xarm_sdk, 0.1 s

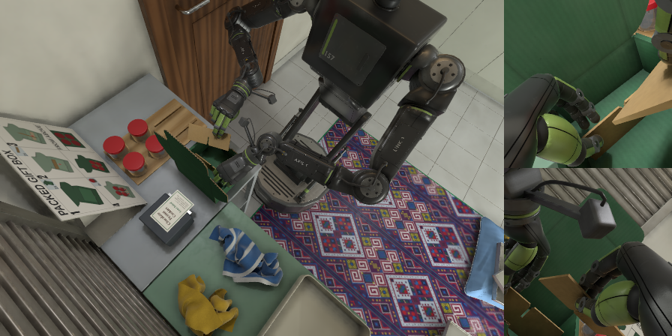R 459 -166 154, 69 8 -72, 68 29 68, 0, tips 15 41 124, 23 55 125, 7 54 126, -10 43 56, -22 42 51. L 524 -76 58, 14 -21 -97, -98 13 -17, 13, tips 15 -33 125, 24 -61 126, 6 -61 126, -10 -41 66, -22 -39 60. Base. Camera 732 170 872, -34 -22 -91, -71 70 10
right.set_servo_cartesian([458.8, -165.6, 154.2, 136.7, 8.1, 105.5])
right.set_gripper_position(0)
right.move_thumb(15.1, 40.9, 124.5)
right.move_index(23.2, 54.6, 125.1)
right.move_middle(6.6, 53.5, 125.6)
right.move_ring(-9.9, 42.9, 55.8)
right.move_little(-21.8, 41.8, 50.7)
left.set_servo_cartesian([524.1, -76.3, 57.8, -170.0, -10.7, -99.6])
left.set_gripper_position(115)
left.move_thumb(15.0, -33.2, 124.6)
left.move_index(23.6, -61.0, 125.7)
left.move_middle(6.0, -61.3, 125.6)
left.move_ring(-9.8, -40.5, 65.8)
left.move_little(-21.7, -39.2, 59.7)
base.move(0.0, 0.0, 0.0)

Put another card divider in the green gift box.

right.set_servo_cartesian([465.7, -163.0, 157.2, 144.2, 9.8, 112.3])
right.move_thumb(17.0, 55.8, 118.7)
right.move_index(21.9, 48.1, 122.6)
right.move_middle(6.1, 46.0, 121.7)
right.move_ring(-10.0, 43.2, 55.7)
right.move_little(-21.1, 41.0, 51.3)
left.set_servo_cartesian([523.9, -76.2, 57.8, -170.0, -10.7, -99.6])
left.set_gripper_position(120)
left.move_index(23.6, -60.6, 125.7)
left.move_middle(6.1, -61.9, 125.7)
left.move_ring(-9.8, -40.4, 65.3)
left.move_little(-21.5, -39.3, 59.7)
